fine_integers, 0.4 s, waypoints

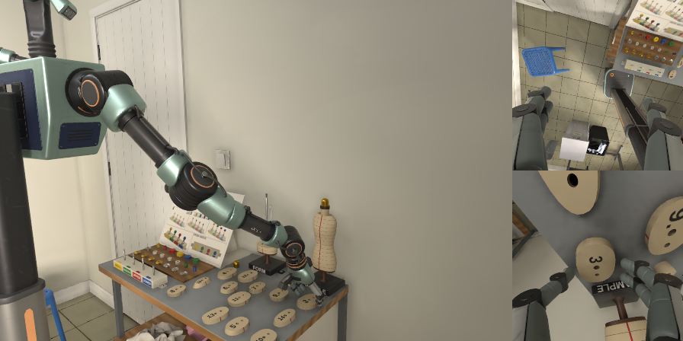R 431 -640 25, 43 -9 -90, 38 92 10, 66, tips 0 -42 145, 12 41 147, -12 41 147. L 315 326 527, 0 0 -100, 0 -100 0, 126, tips 0 75 145, 12 -74 147, -12 -74 147. Base. Camera -498 -995 591, 85 50 -16, 50 -87 -2
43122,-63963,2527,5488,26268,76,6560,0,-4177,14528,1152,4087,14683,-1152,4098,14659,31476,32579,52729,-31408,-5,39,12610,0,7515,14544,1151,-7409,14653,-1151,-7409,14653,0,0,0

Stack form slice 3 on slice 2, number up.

43112,-64035,1971,5487,26270,23,4306,0,-2799,14392,1152,2895,14550,-1151,2957,14567,31409,32588,52743,-31411,-1,20,12610,0,7515,14544,1151,-7409,14653,-1151,-7409,14653,-5,-6,1
